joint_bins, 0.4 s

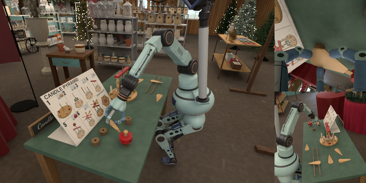R joints -47 37 87 -39 21 -60, 473 483 62, 42 30 -86, -71 70 -11, 44, tips 0 -28 133, 27 15 134, -27 15 134. Torso joints 139. Base. Camera 286 1156 624, 5 -88 -47, -100 -7 2

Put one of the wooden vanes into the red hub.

128 128 128 126 128 129 52 128 128 128 128 128 128 128 128 128 128 128 128 128
